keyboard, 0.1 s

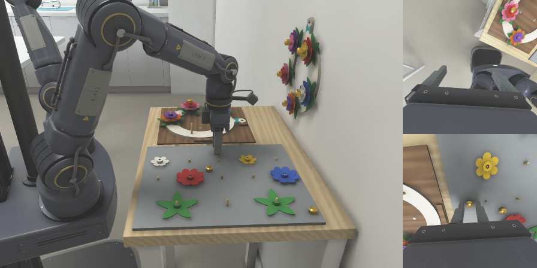R 49 441 766, 0 100 -1, 6 0 -100, 26. L -262 221 1136, 0 100 0, 37 0 -93, 110. Base. Camera 473, 1 47 89, 100 -1 0

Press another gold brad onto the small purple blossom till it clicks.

R> f2
